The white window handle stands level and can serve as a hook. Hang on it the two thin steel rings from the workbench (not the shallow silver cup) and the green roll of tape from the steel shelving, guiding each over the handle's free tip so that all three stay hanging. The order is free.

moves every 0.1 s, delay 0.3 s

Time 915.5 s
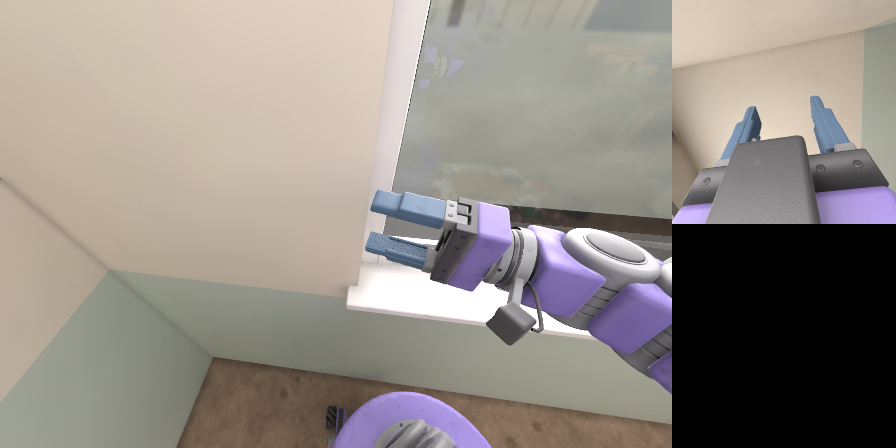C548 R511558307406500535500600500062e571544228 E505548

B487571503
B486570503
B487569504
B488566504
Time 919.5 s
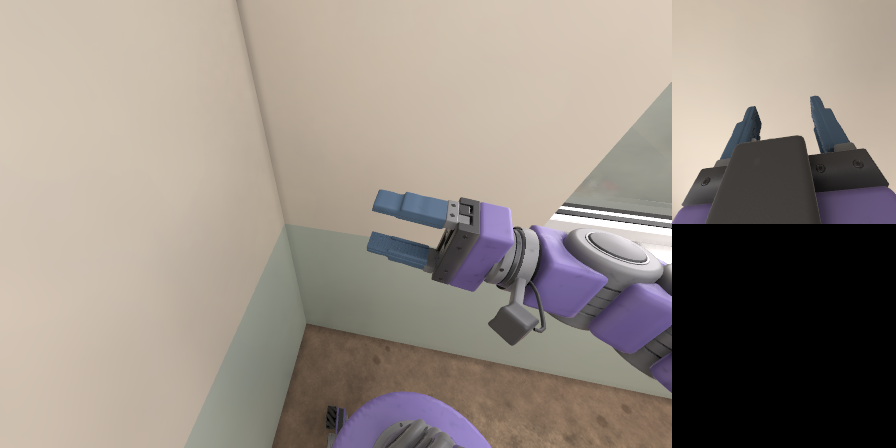C548 R512558307406500534500600500062e572544228 E505548

B440511508
B438512508
B435513509
B433513509
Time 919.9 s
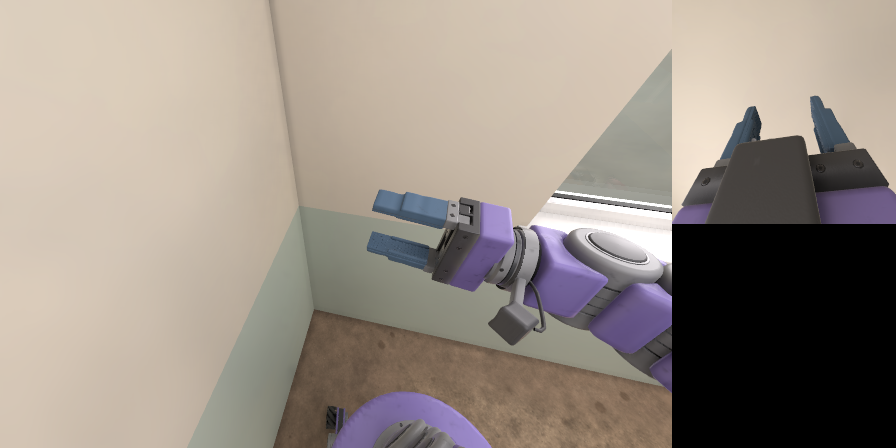C548 R512558307406500535500600500062e573544228 E505548

B431513509
B430513510
B429514510
B428514510
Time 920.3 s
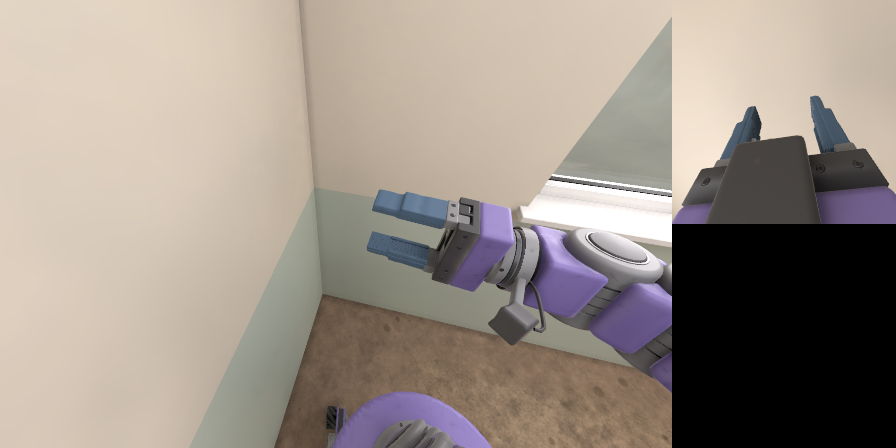C548 R512558307406500535500600500062e572544229 E505548

B426514510
B426514510
B426514510
B425514510
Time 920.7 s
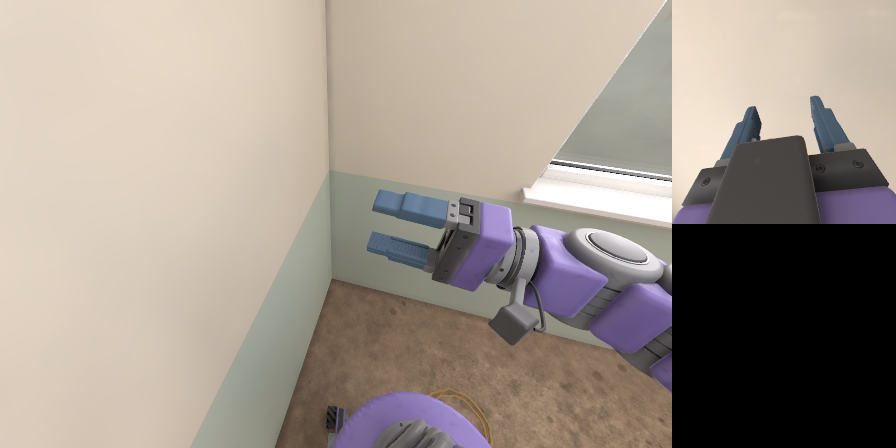C548 R512558307406500535500600500062e573544228 E505548

B425514510
B426514510
B427514510
B428514510
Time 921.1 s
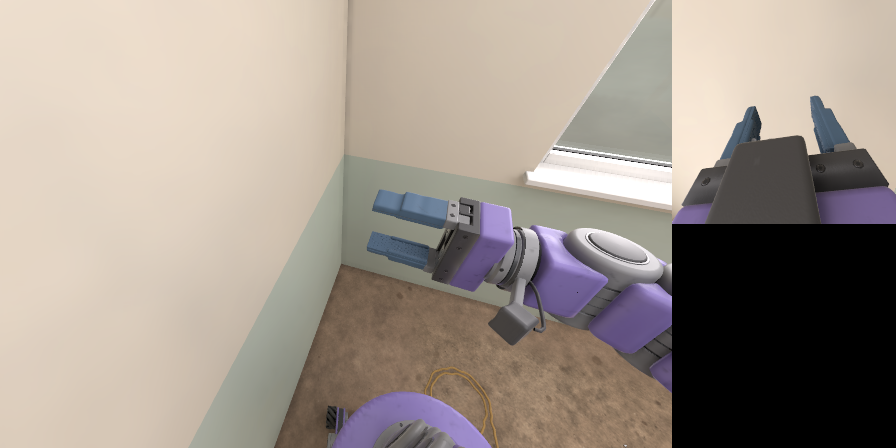C548 R512558307406500535500600500062e573544229 E505548

B430514509
B430514509
B432513509
B435512509
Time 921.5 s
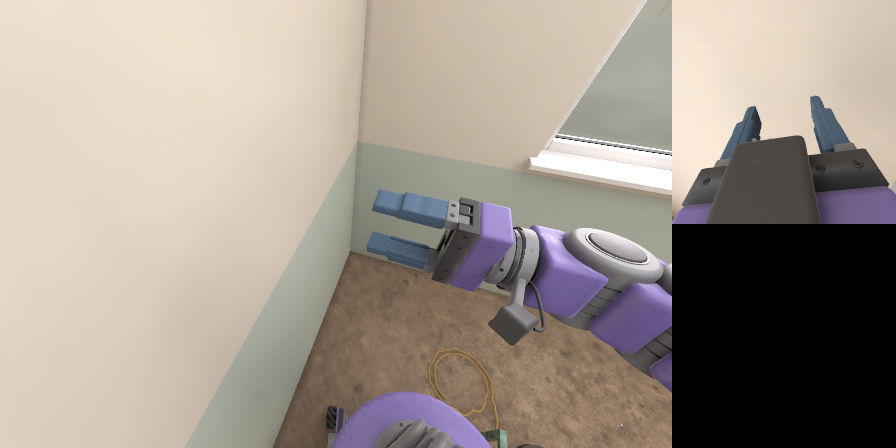C548 R512558307406500535500600500062e572544229 E505548

B436512509
B439512509
B441512508
B445511507
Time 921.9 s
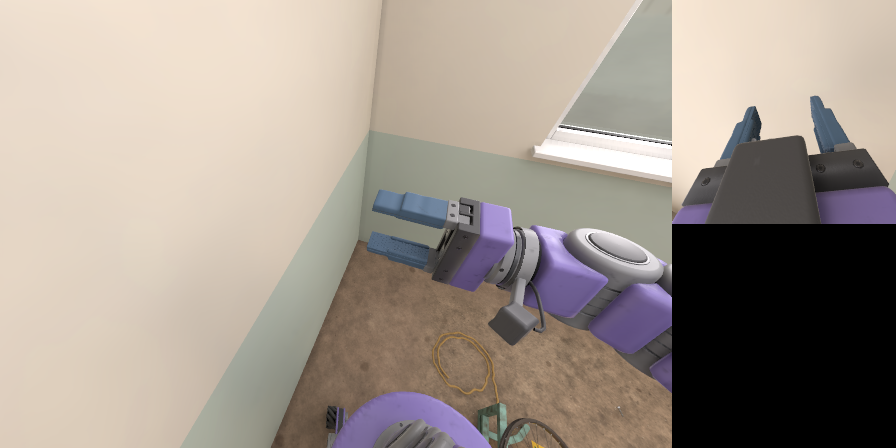C548 R512558307406500535500600500062e573544229 E505548

B447510507
B451509507
B453509506
B457509506
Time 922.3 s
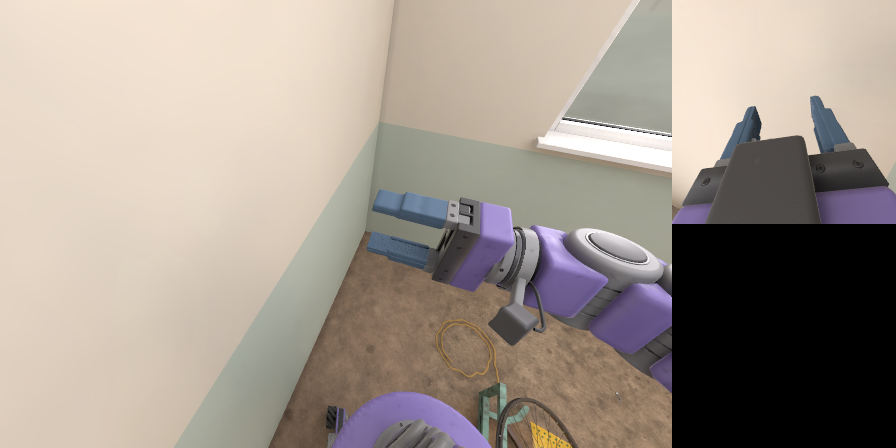C548 R512558307406500535500600500062e573544229 E505548

B461508506
B465507505
B469506504
B473505503
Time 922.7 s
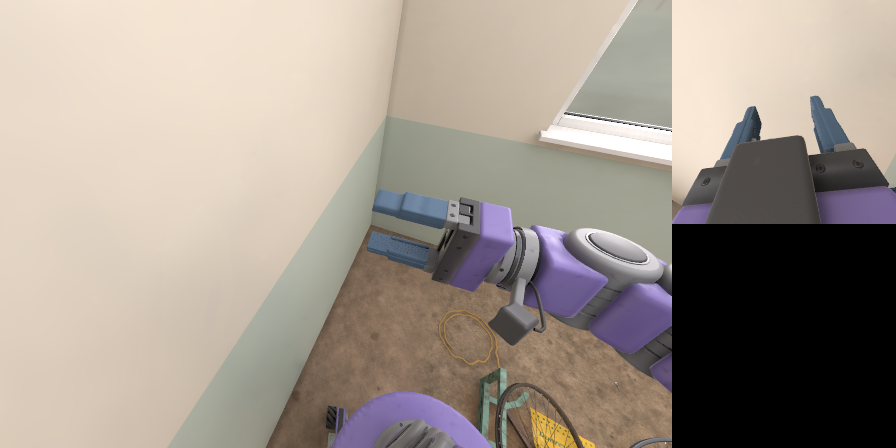C548 R512557307406500535500600500062e573544231 E505548

B477504503
B481504503
B485503502
B489502501
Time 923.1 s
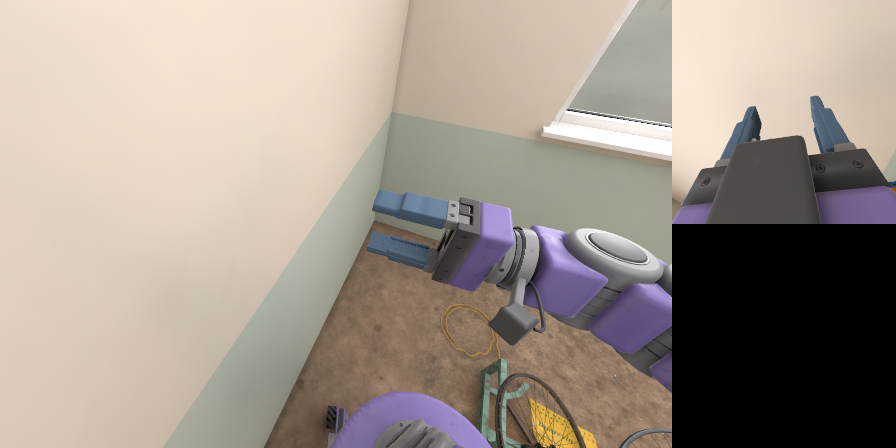C548 R512558307406500535500600500062e573544230 E505548

B494501501
B497500501
B497499500
B493499500
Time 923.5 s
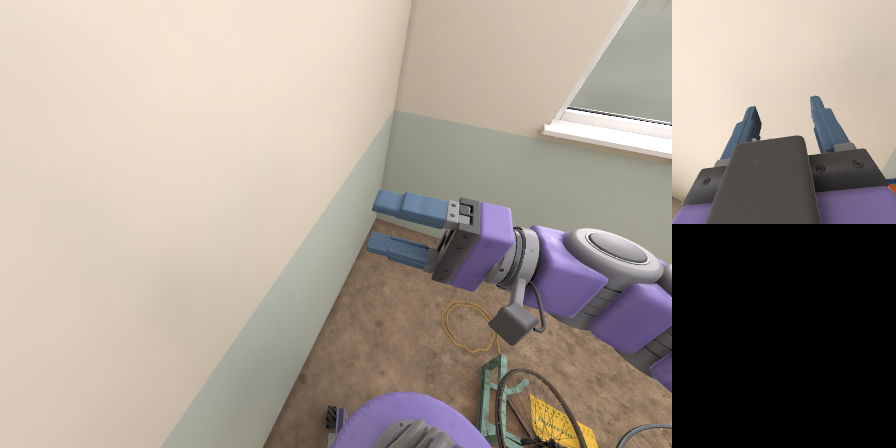C548 R512558307406500535500600500062e573544229 E505548

B487498501
B482497502
B477496502
B473496502
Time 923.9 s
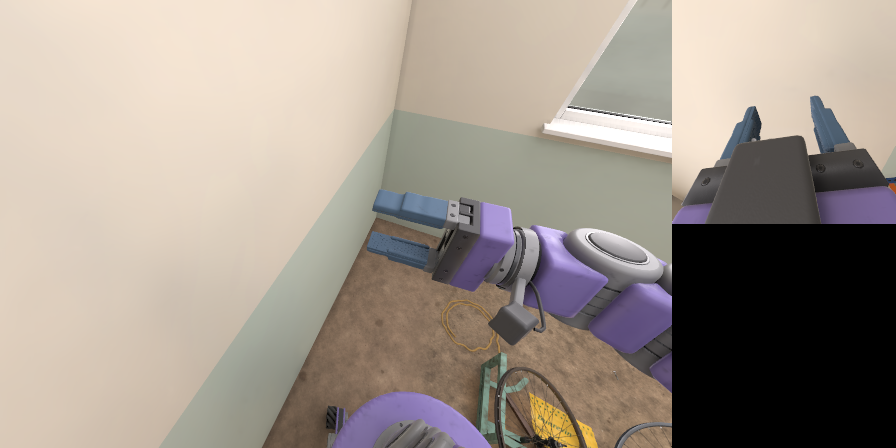C548 R512558307406500535500600500062e573544228 E505548

B468495503
B463494504
B459493504
B455492504
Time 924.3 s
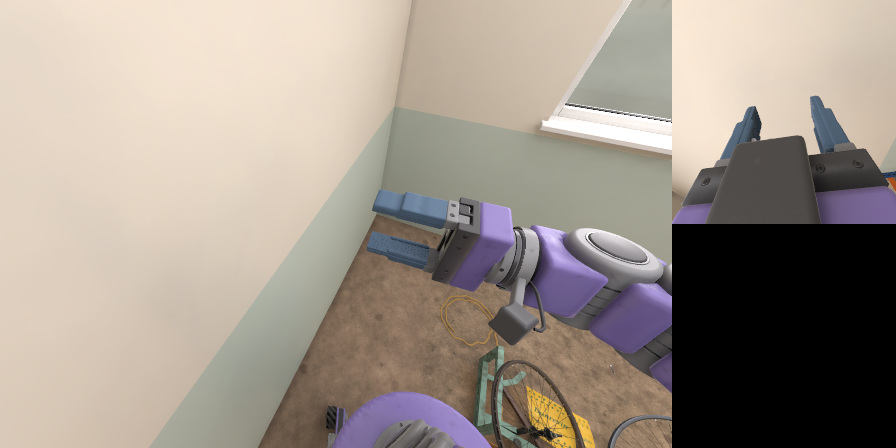C548 R512558307406500535500600500062e573544228 E505548

B450491504
B447491504
B444491505
B441490505
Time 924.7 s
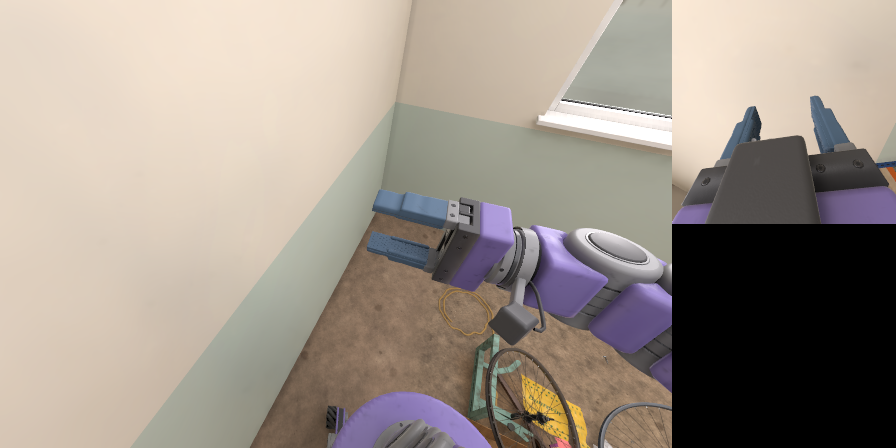C548 R512558307406500535500600500062e573544228 E505548

B438490505
B435489506
B433489506
B431488506
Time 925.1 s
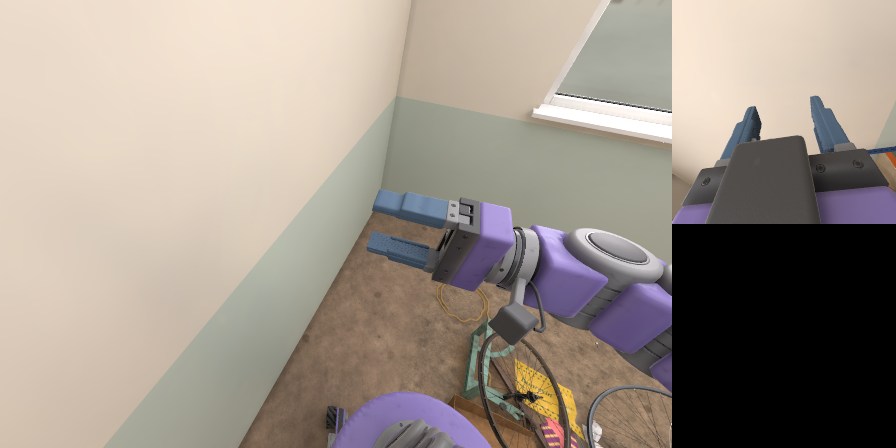C548 R512558307406500535500600500062e573544232 E505548

B430488506
B429488506
B427488506
B426487507
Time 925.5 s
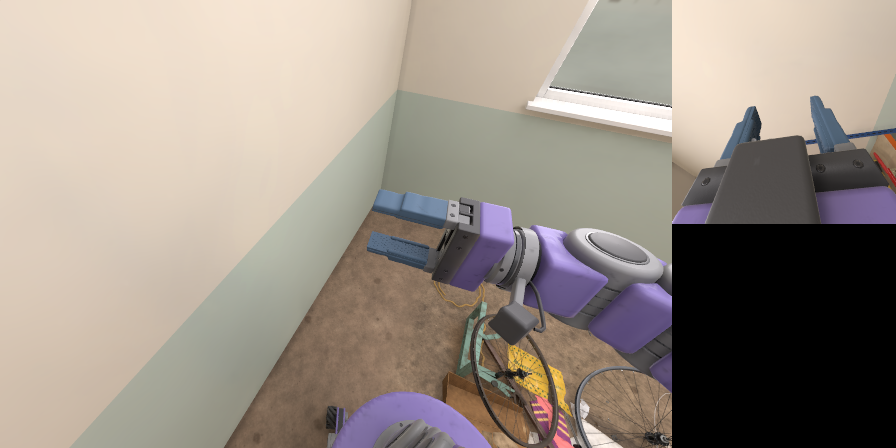C548 R512558307406500535500600500062e573544229 E505548

B425487507
B426487506
B426488506
B428488506
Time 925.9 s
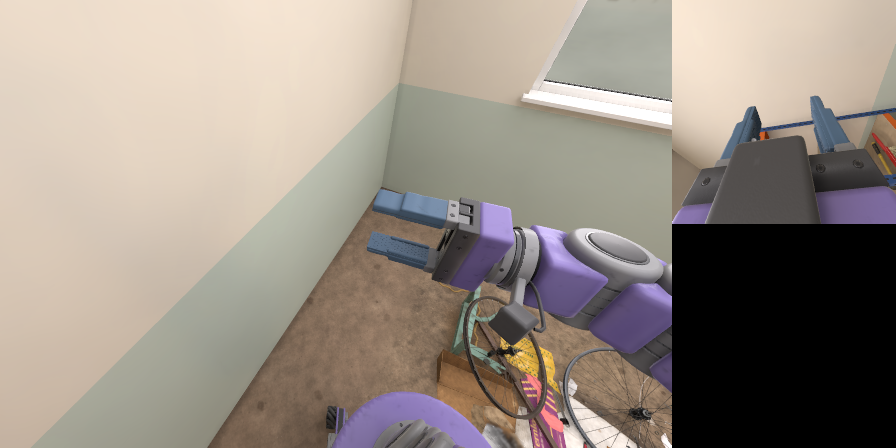C548 R512558307406500535500600500062e573544229 E505548

B429488506
B430488506
B431488506
B433488506
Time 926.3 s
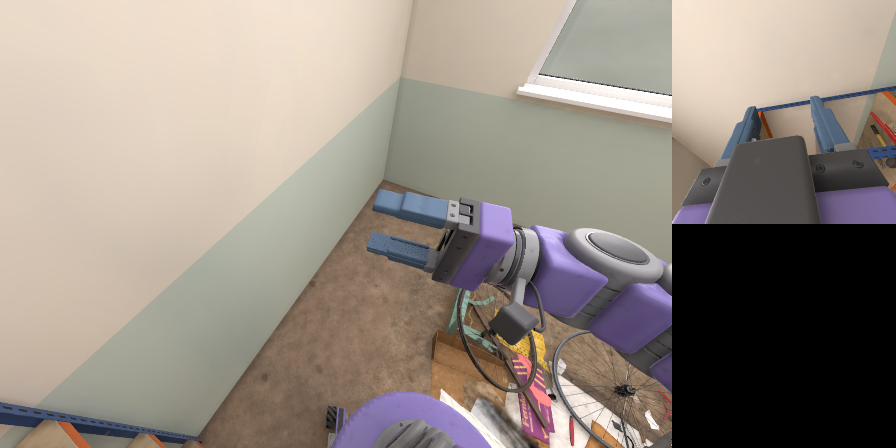C548 R512557307406500535500600500062e572544233 E505548

B435489506
B439490506
B441490505
B445491505
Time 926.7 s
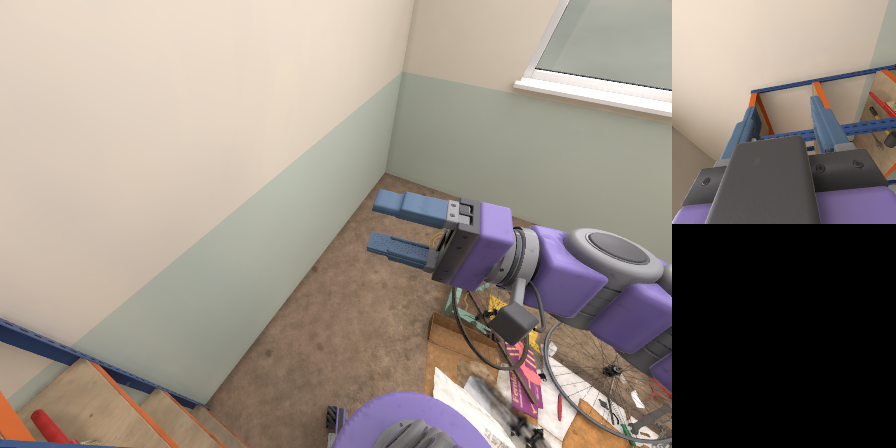C548 R512558307406500535500600500062e572544232 E505548

B449491505
B452492504
B455493503
B460493503
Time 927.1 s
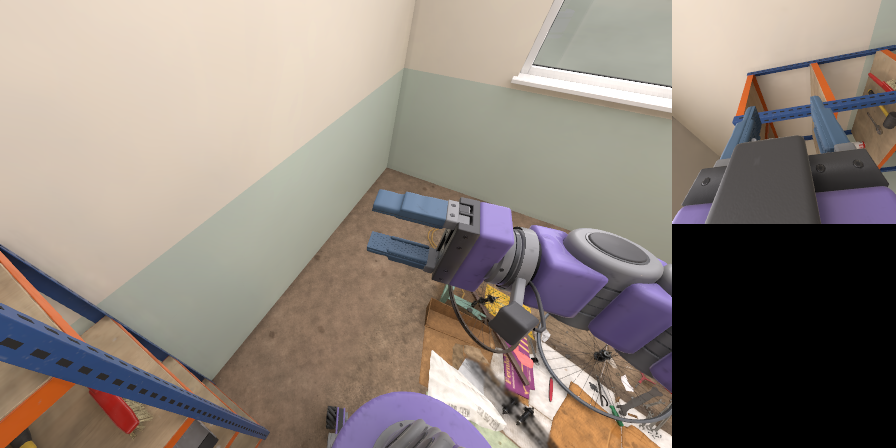C548 R512558307406500535500600500062e572544232 E505548

B465494503
B469495503
B473495503
B478496502
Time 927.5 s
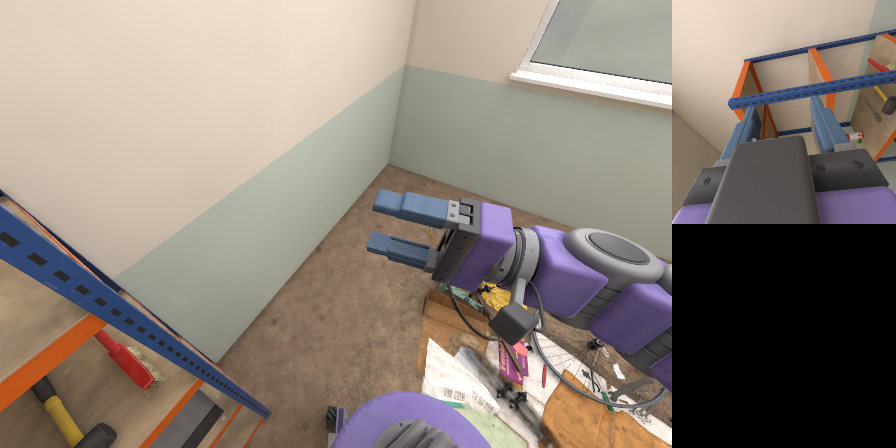C548 R512558307406500535500600500062e572544229 E505548

B483497501
B488498501
B493499501
hold
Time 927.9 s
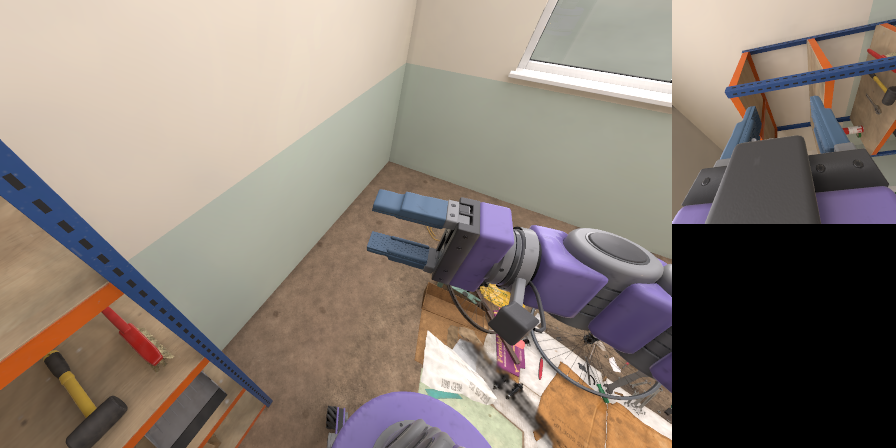C548 R512558307406500535500600500062e572544230 E505548

B499497498
B497493495
B495488493
B493484490
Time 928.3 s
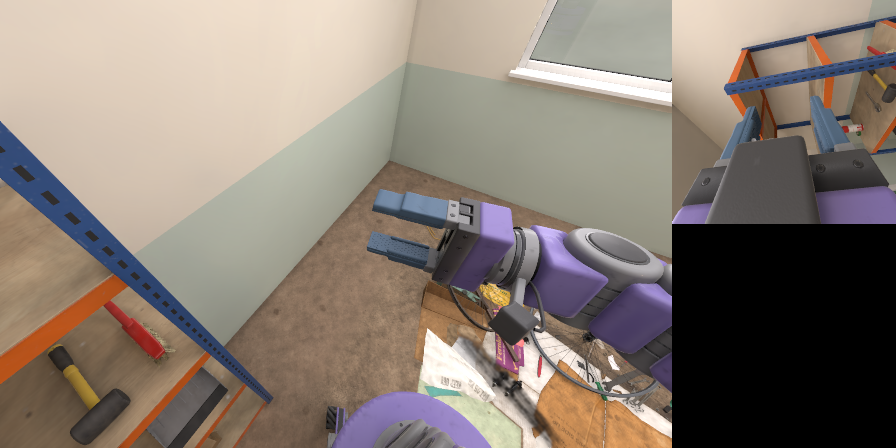C548 R512558307406500535500600500062e573544228 E505548

B491480487
B489476484
B487471482
B485467479
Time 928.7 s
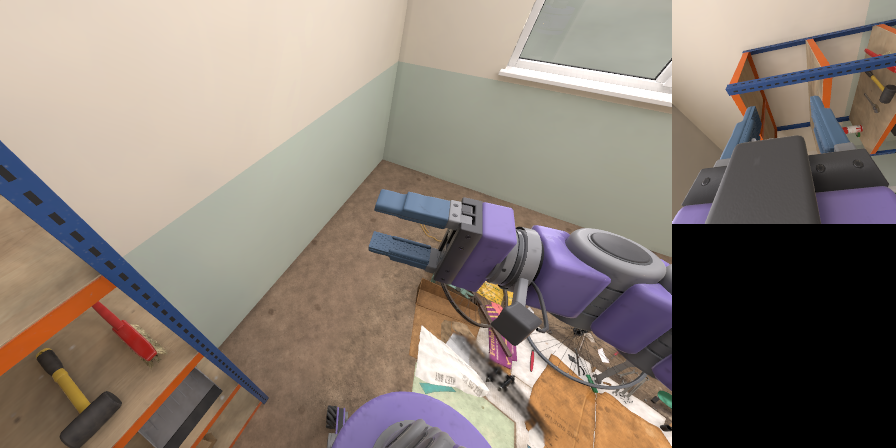C548 R513558307406500535500600500062e574544228 E505548

B484464477
B482461474
B479457472
B477453469
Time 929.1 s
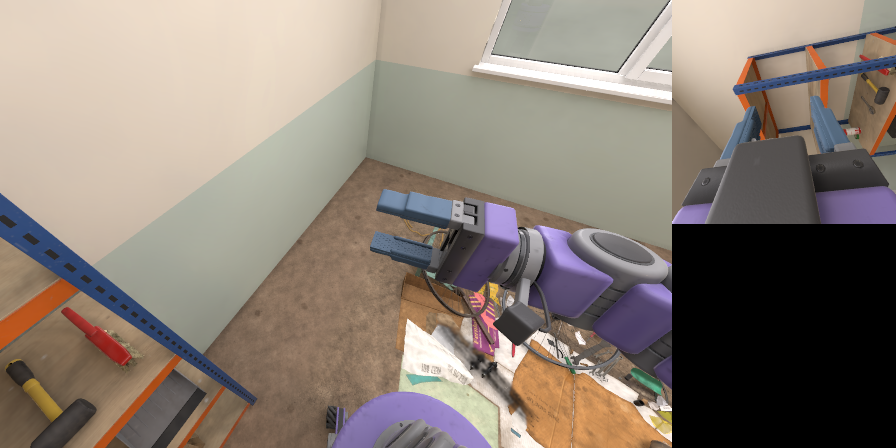C548 R513557307406500535500600500062e573544230 E505548

B476450467
B476448466
B474445464
B472442462
